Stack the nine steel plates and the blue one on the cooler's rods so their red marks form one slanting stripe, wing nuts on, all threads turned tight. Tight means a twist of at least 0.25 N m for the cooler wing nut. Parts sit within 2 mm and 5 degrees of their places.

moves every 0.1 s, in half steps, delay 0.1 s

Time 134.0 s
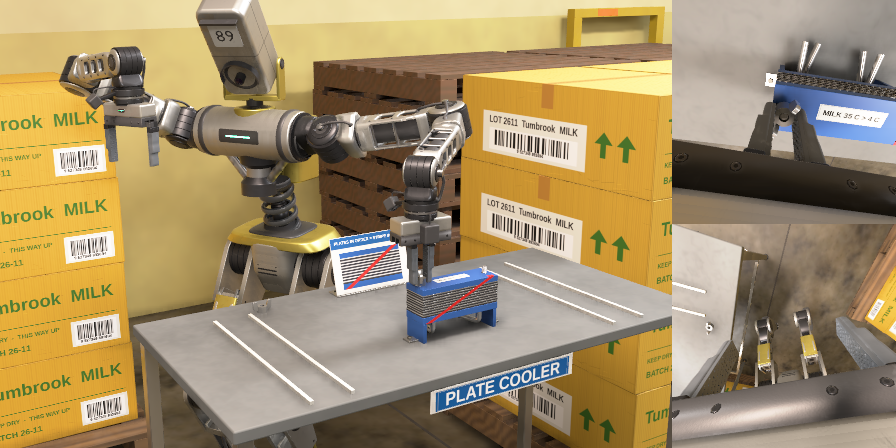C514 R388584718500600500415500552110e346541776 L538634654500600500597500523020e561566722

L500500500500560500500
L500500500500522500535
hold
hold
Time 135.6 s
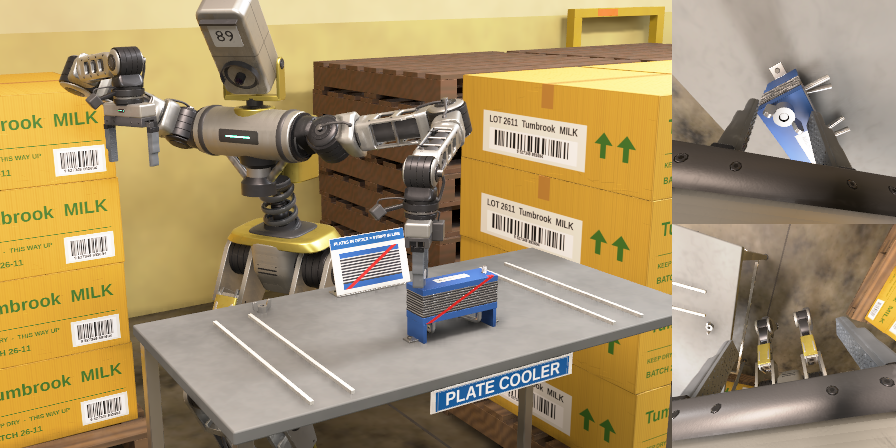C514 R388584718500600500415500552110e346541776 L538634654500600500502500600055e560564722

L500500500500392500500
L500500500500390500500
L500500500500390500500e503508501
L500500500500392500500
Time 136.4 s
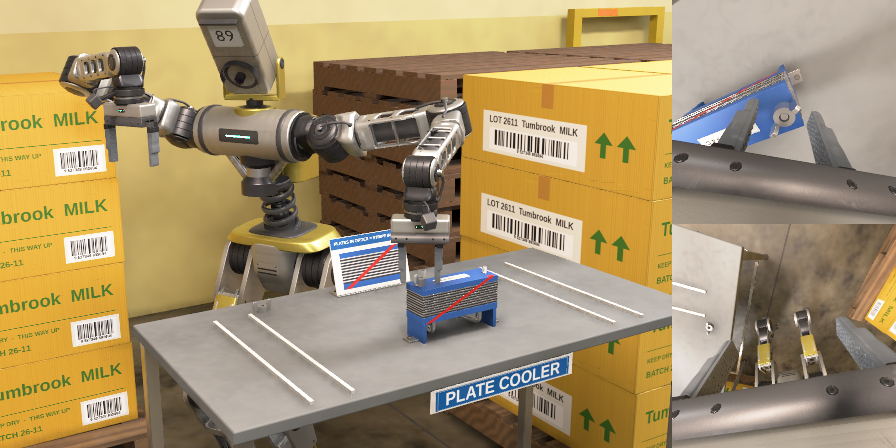C514 R388584718500600500415500552110e346541776 L538634654500600500400500494055e560564721

L500500500500390500500
L499500498498392501500
L499500498498392501500
L500500500500392500500
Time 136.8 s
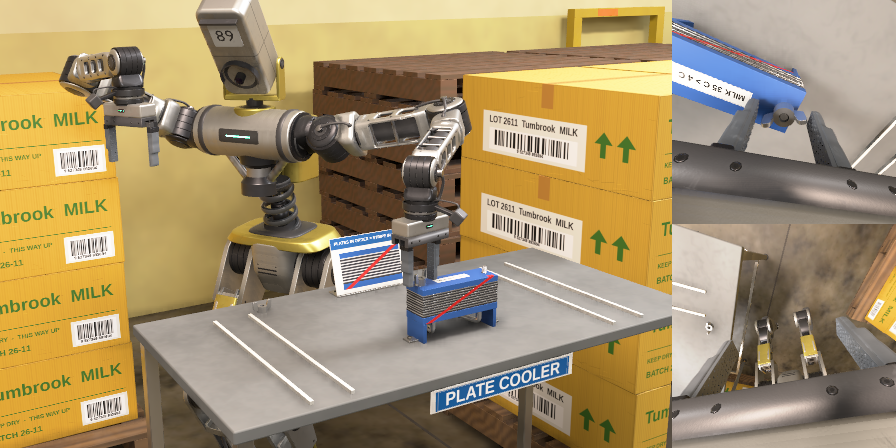C514 R388584718500600500415500552110e346541776 L538634654500600500437500422055e560563721

L501500502500390500500
L500500500500390500500
L500500500500392500500
L500500500500392500500
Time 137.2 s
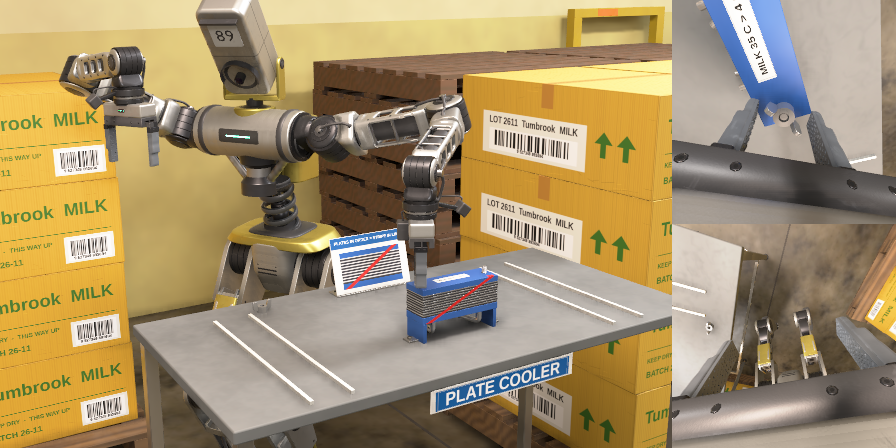C514 R388584718500600500415500552110e346541776 L538634654500600500515500401055e560562721

L500498500500392500500
L500500500500398500500
L500500500498436501500
hold
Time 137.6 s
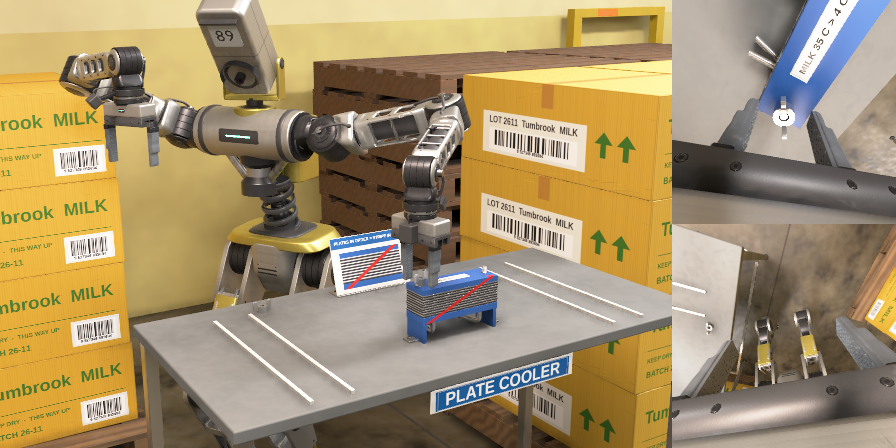C514 R388584718500600500415500552110e346541776 L538634654500600500579500439055e559561721

L500500500500498500500
hold
L500500500500500500460
L498500501500500500460
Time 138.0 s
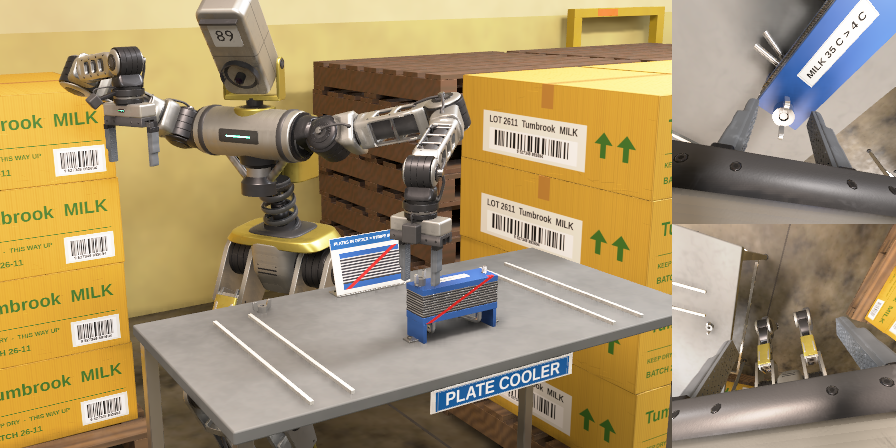C514 R388584718500600500415500552110e346541776 L538634654500600500581500442053e559561721

L498500501500500500470
hold
L500500500500508500500
L500500500500546500500
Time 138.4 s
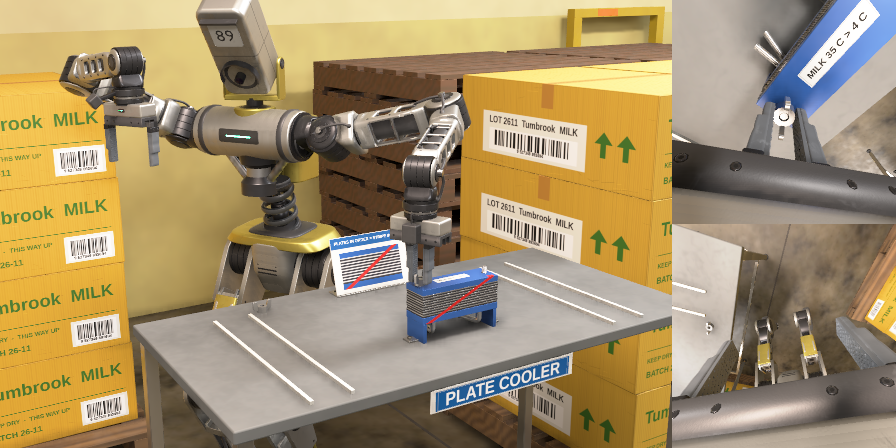C514 R388584718500600500415500552110e346541776 L538634654500600500581500441021e559561721

L500500500500588500500
L500500500500606500500
L500500500500608500500
L500500500500608500500
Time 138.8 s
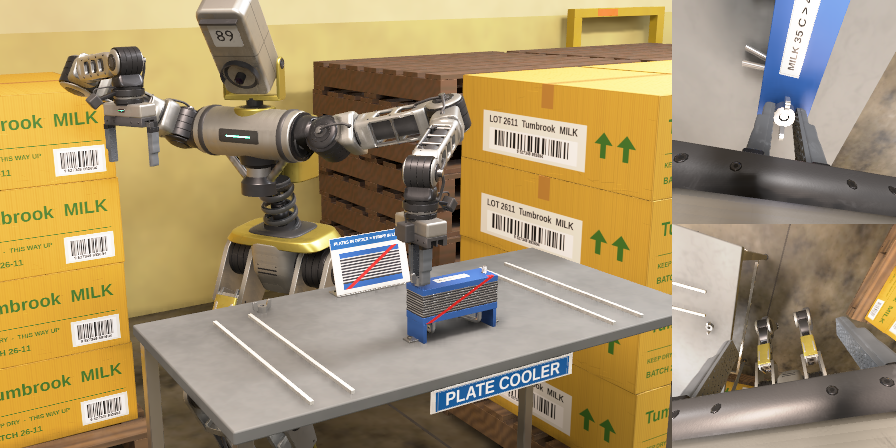C514 R388584718500600500415500552110e346541776 L538634654500600500530500404021e560562721

L500500500500608500500
L500500500500610500500
L500500500500610500500
L500500500500608500500
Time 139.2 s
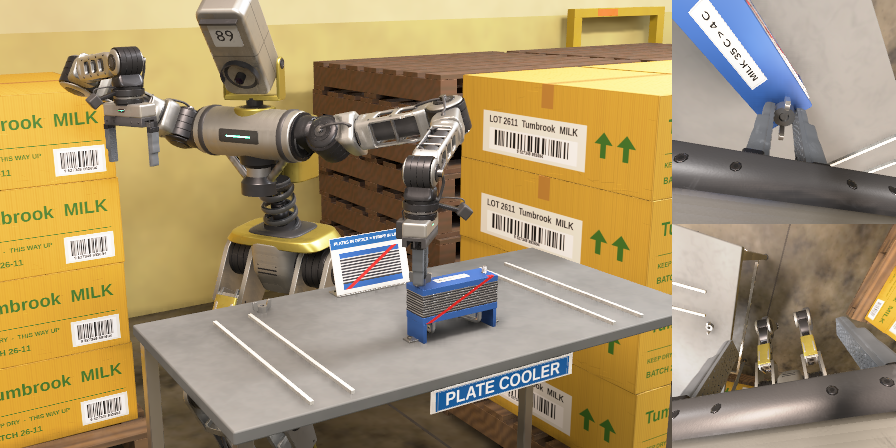C514 R388584718500600500415500552110e346541776 L538634654500600500450500414021e560563721

L500500500500608500500
L499500498500610500500
L499500498500610500500
L499500498500608500500
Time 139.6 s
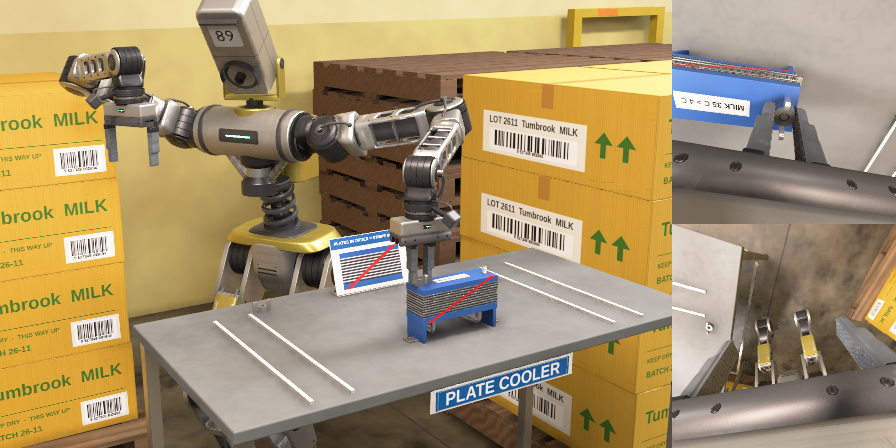C514 R388584718500600500415500552110e346541776 L538634654500600500402500479021e560564721

L499500498500608500500
L499500498500610500500
L499500498500610500500
L499500498500610500500
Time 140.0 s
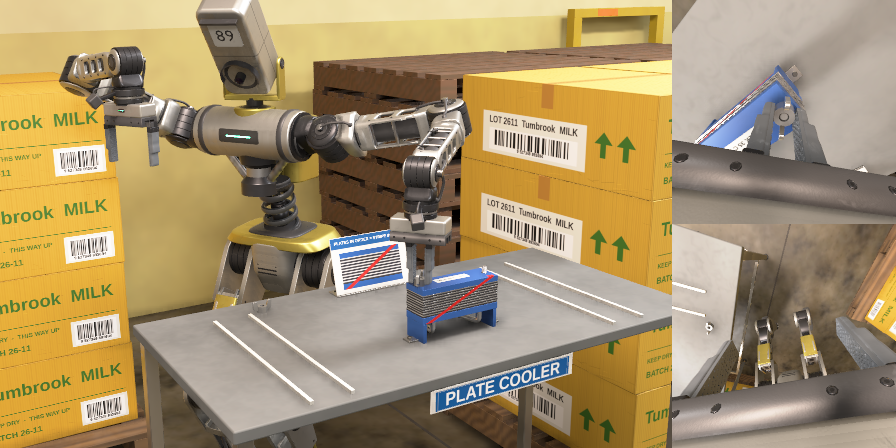C514 R388584718500600500415500552110e346541776 L538634654500600500418500557021e560565721

L499500498500608500500
L499500498500608500500
L499500498500610500500
L499500498500610500500
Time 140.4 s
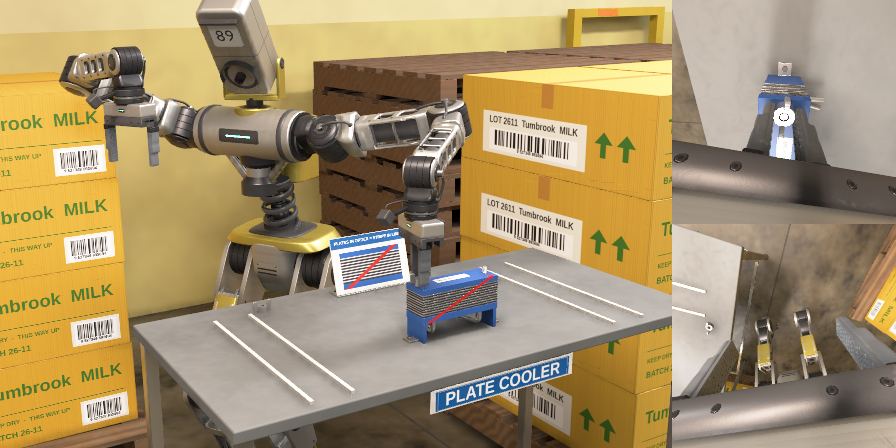C514 R388584718500600500415500552110e346541776 L538634654500600500487500599021e560565722

L500500500500608500500
L500500500500608500500
L498500501500610500500
L498500501500610500500
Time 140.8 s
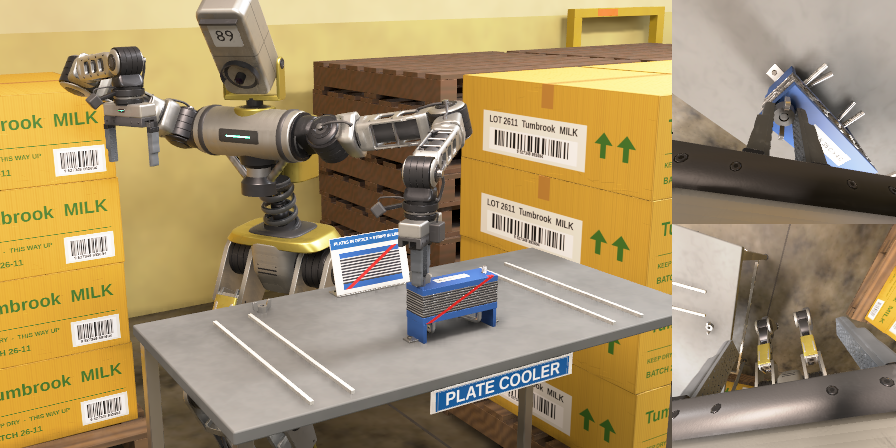C514 R388584718500600500415500552110e346541776 L538634654500600500564500577021e561565722

L500500500500610500500
L500500500500608500500
L500500500500600500500
L500500500500564500500
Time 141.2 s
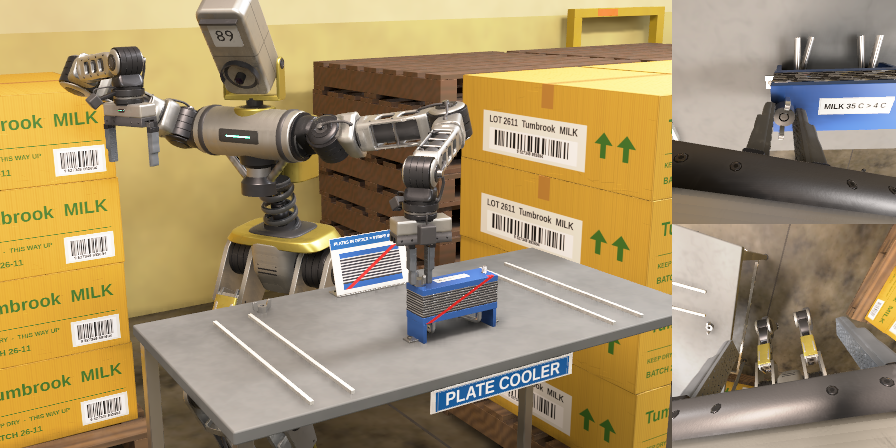C514 R388584718500600500415500552110e346541776 L538634654500600500600500506021e561566722

L500500500500524500534
hold
hold
hold
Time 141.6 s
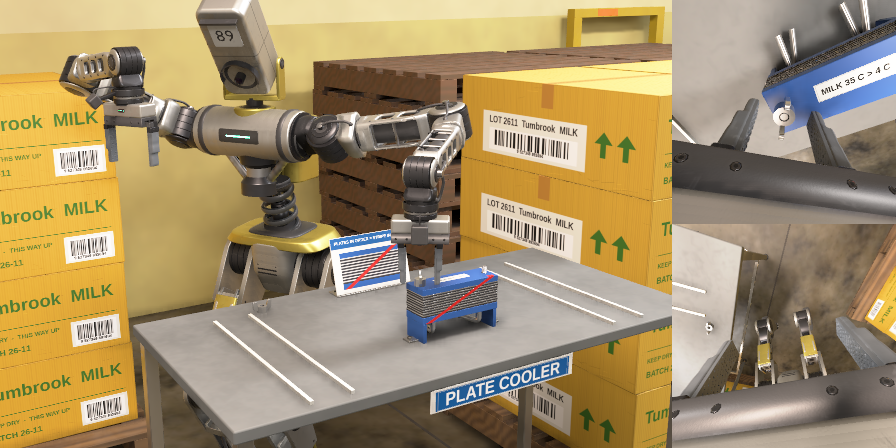C514 R388584718500600500415500552110e346541776 L538634654500600500599500486055e561566722

L500500500500492500500
L500500500500454500500
L500500500500412500500
L500500500500394500500
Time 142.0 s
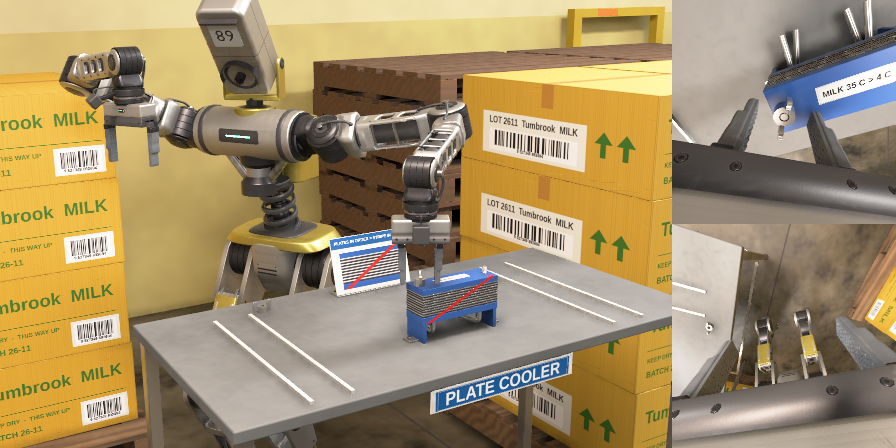C514 R388584718500600500415500552110e346541776 L538634654500600500599500511055e561566722

L500500500500392500500
L500500500500392500500
L500500500500390500500
L500500500500390500500
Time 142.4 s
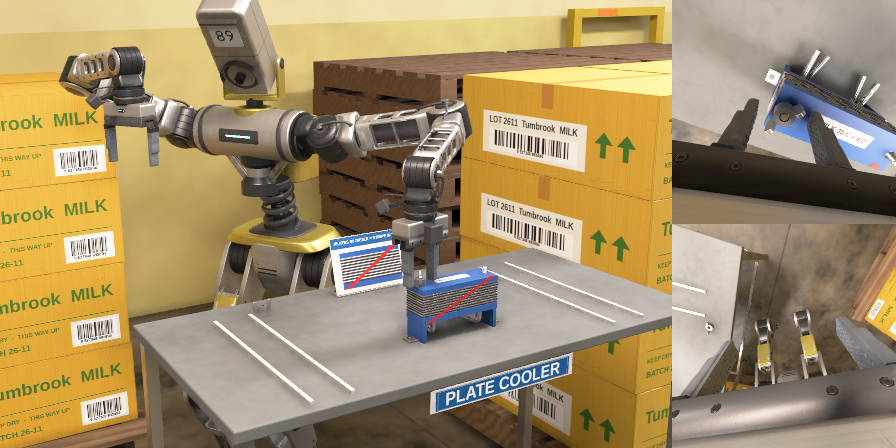C514 R388584718500600500415500552110e346541776 L538634654500600500560500580055e560565722

L500500500500392500500
L500500500500392500500
L500500500500390500500
L500500500500390500500
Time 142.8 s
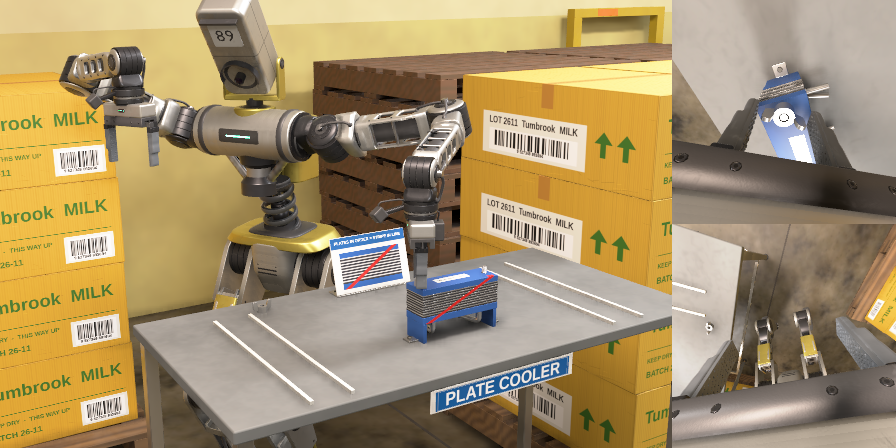C514 R388584718500600500415500552110e346541776 L538634654500600500481500598055e560564721

L500500500500392500500
L500500500500392500500
L500500500500392500500
L500500500500392500500
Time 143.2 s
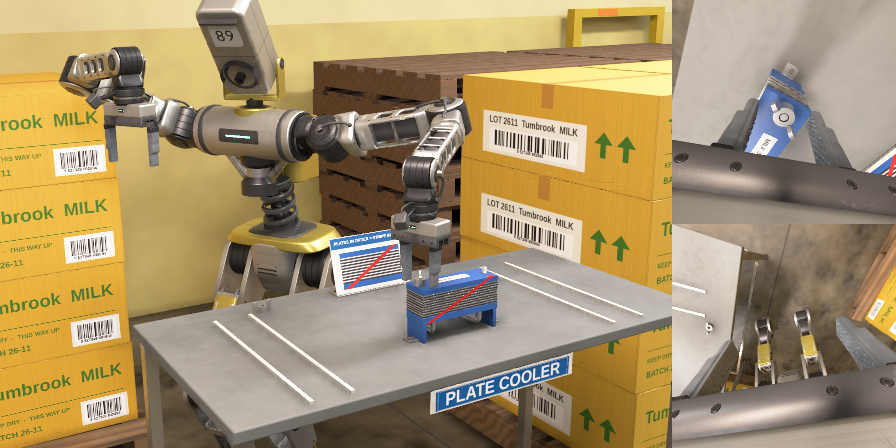C514 R388584718500600500415500552110e346541776 L538634654500600500415500553055e560564721

L500500500500392500500
L500500500500390500500
L500500500500390500500
L500500500500392500500
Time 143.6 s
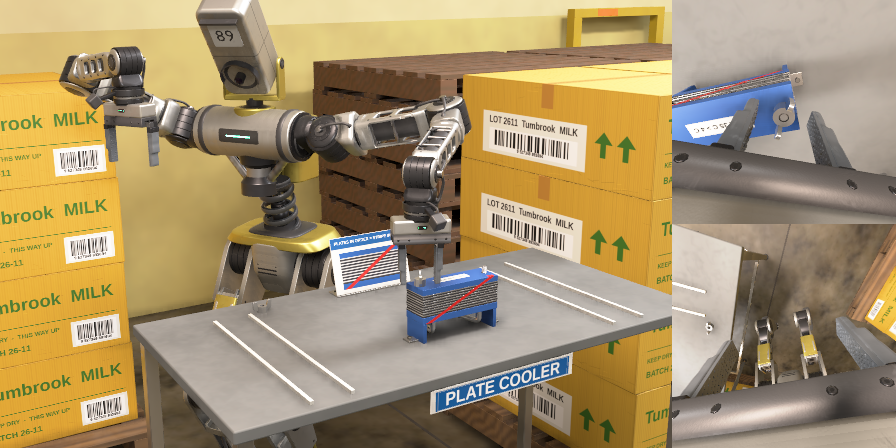C514 R388584718500600500415500552110e346541776 L538634654500600500404500473055e560563721

L500500500500392500500
L500500500498390501500e500500500
L500500500498390501500
L500500500500392500500
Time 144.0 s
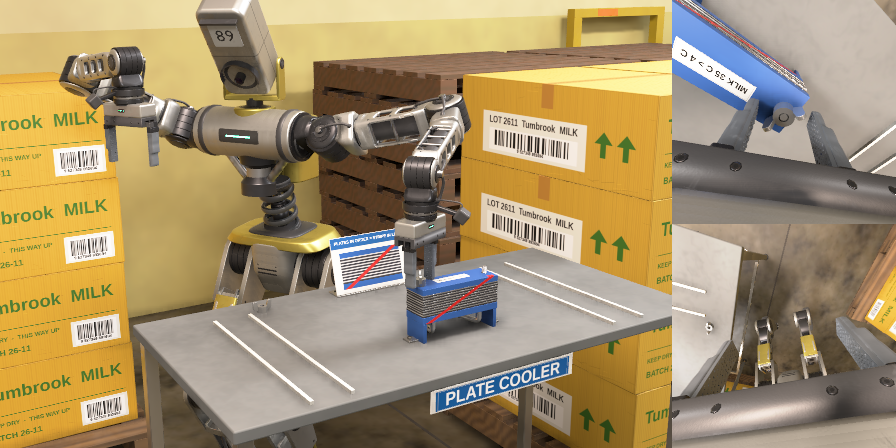C514 R387584718500600500415500552110e346541776 L538634654500600500455500411055e560562721

L500500500502392499500
L500500500500392500500
L500500500500392500500
L500498500500392500500
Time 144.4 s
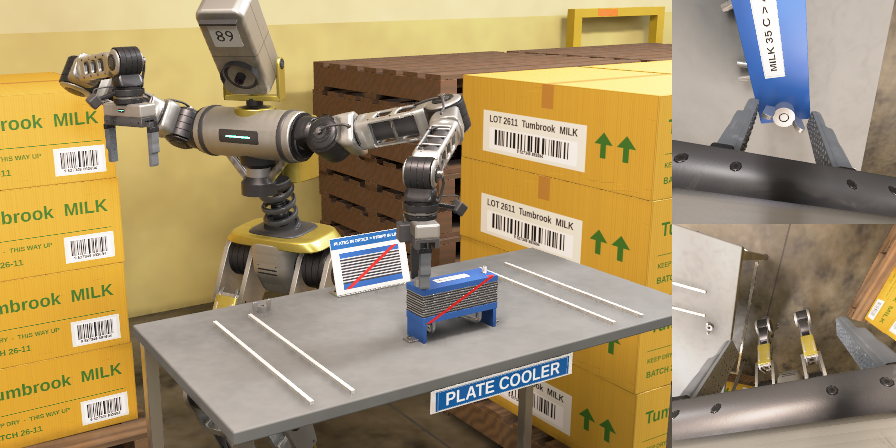C514 R388584718500600500415500552110e346541776 L538634654500600500535500406055e559561721

L500500500500398500500
L500500500500436500500
hold
L500500500
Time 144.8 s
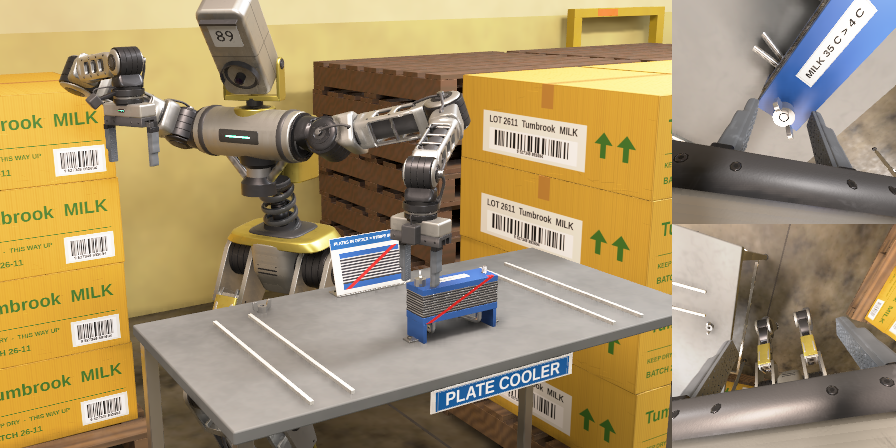C514 R388584718500600500415500552110e346541776 L538634654500600500581500442055e559560721

hold
L500500500500500500460
L500500500500500500460
L500500500500500500467
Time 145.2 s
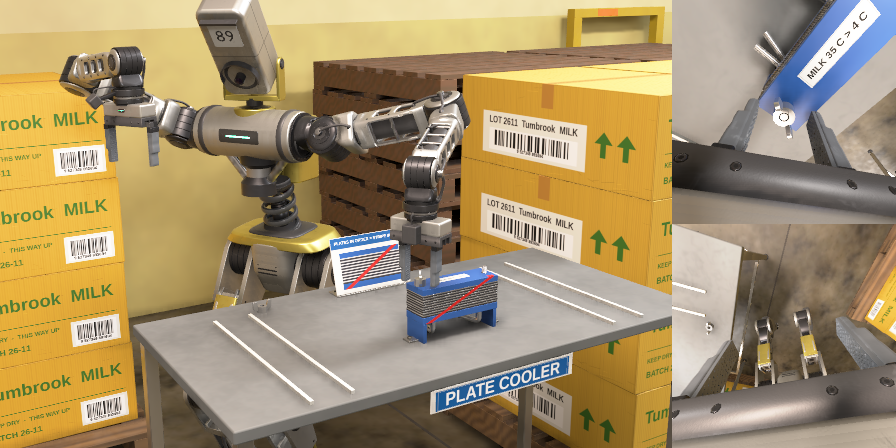C514 R388584718500600500415500552110e346541776 L538634654500600500581500442026e559560721

hold
L500500500500508500500
L500500500500546500500
L500500500500586500500
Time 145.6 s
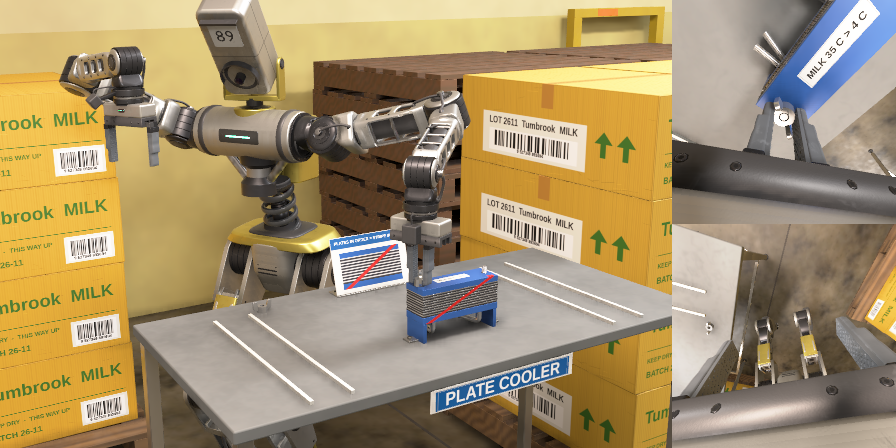C514 R388584718500600500415500552110e346541776 L538634654500600500577500436021e559561721

L500502500500604500500
L500502500500608500500
L500502500500610500500
L500502500500610500500
